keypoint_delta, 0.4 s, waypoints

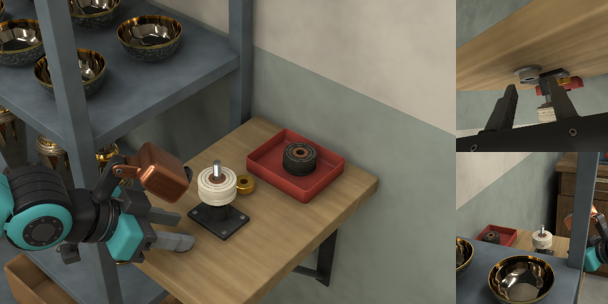R -78 678 637, 74 57 36, -44 0 90, 41. Camera 708, 0 64 77, 100 1 0

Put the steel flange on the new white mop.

R502509501499501499499500499
